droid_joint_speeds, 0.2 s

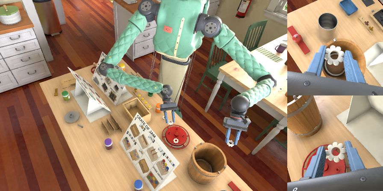R joints 51 20 -86 113 7 -66 -117, 651 205 997, 65 45 -61, 57 -82 1, 38. L joints 15 62 -10 115 42 -73 -140, 761 559 1166, 65 13 -75, 21 -98 1, 35. Torso joints 888. Base. Camera 1440 302 2053, -64 -25 -73, -41 91 5

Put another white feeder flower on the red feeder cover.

[0.05, -0.15, -0.25, -0.31, 0.20, 0.67, -0.35, 0.75, 0.00, 0.00, 0.00, 0.00, 0.00, 0.00, 0.00, 0.99, 0.000, 0.000, 0.000, 0.00]
